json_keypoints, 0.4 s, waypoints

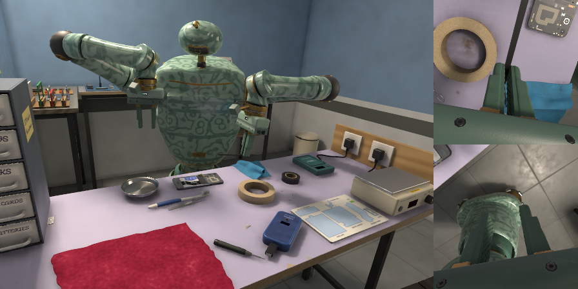R 409 -184 170, 0 -1 -100, 1 -100 1, 32. L 516 138 120, 6 -14 -99, -94 -33 -1, 5. Base. Camera 1277 -29 419, -94 9 -34, 8 100 5
{"right": {"points": [409.1, -183.2, 290.4, 408.8, -158.2, 170.1, 409.5, -210.3, 170.6]}, "left": {"points": [509.3, 154.8, 238.2, 504.1, 133.7, 119.6, 527.9, 142.0, 119.7]}, "base": [0.0, 0.0, 0.000]}

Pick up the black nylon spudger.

{"right": {"points": [413.3, -176.1, 292.8, 413.1, -155.1, 172.6, 410.2, -199.1, 173.0]}, "left": {"points": [507.4, 155.8, 236.8, 503.7, 130.9, 118.7, 528.0, 138.9, 119.1]}}
